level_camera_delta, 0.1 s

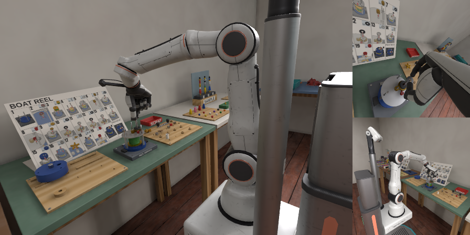R -218 275 902, -4 100 7, 3 -7 100, 11, tips 25 42 155, 25 86 157, 9 63 92, -14 60 82, -31 58 74. Base. Camera 426, -2 30 95, 100 8 0

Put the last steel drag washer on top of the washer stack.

R500506500500500500489t501505498i501495498m500500501r500500500l500500501 B500500500
